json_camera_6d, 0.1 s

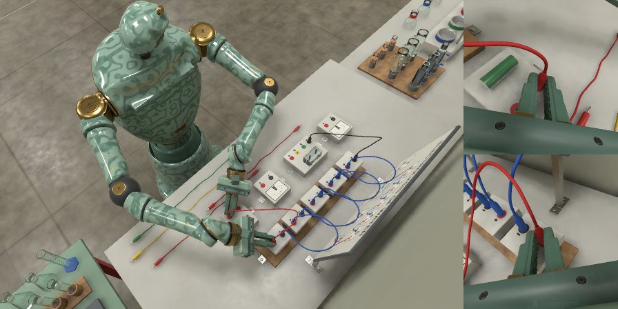R 121 270 950, 89 26 38, -2 86 -51, 10. L -8 201 1068, -17 98 12, -95 -20 24, 10. Base. Camera 1854, -11 -51 -85
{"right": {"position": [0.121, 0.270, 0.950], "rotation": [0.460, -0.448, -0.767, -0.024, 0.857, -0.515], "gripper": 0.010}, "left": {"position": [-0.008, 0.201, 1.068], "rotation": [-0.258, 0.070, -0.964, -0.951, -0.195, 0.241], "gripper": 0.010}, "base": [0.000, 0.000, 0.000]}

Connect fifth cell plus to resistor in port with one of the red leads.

{"right": {"position": [0.124, 0.279, 0.965], "rotation": [0.491, -0.432, -0.756, -0.023, 0.862, -0.507], "gripper": 0.000}, "left": {"position": [-0.005, 0.210, 1.082], "rotation": [-0.251, 0.100, -0.963, -0.952, -0.203, 0.228], "gripper": 0.000}, "base": [0.000, 0.000, 0.000]}
